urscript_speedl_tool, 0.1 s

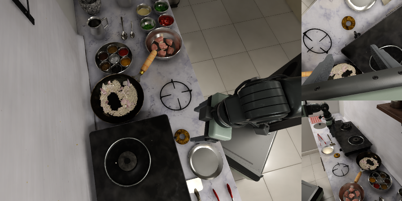R 143 546 113, -21 98 4, -20 0 -98, 88. Camera 1665, -1 94 34, 100 1 0

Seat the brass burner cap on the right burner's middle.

speedl(in_tool([0.023, -0.001, 0.097, 0.00, 0.00, 0.00]), a=5)
rq_move(51)
